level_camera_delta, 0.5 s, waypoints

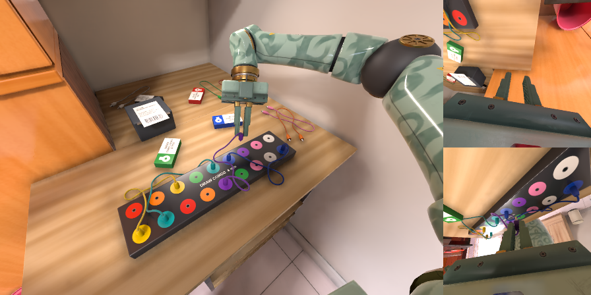R 51 288 326, -5 75 -65, 100 4 -3, 10. L -357 212 102, -17 87 47, -94 0 -34, 26. Base. Head -20 47. Camera 381, 0 73 68, 100 0 0

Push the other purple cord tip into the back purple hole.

R512531496485506496490 L500500501501499501500 B500500500
